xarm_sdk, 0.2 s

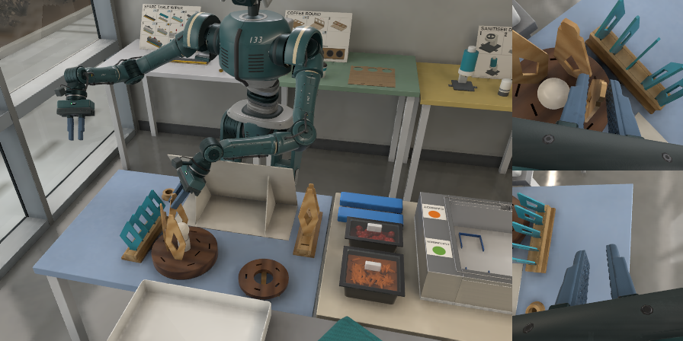R 610 -362 314, 55 32 -77, 50 -87 -1, 21. L 621 35 185, 50 -41 -77, -63 -77 0, 21. Base. Camera 1473 817 1055, -72 -41 -56, -48 88 -2
right.set_servo_cartesian([610.4, -362.4, 313.8, -179.5, -39.6, 29.7])
right.set_gripper_position(159)
left.set_servo_cartesian([620.6, 35.5, 185.4, -179.9, -39.9, -39.4])
left.set_gripper_position(159)
base.move(0.0, 0.0, 0.0)

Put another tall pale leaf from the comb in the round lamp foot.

left.set_servo_cartesian([621.1, 35.2, 185.5, -180.0, -39.9, -39.3])
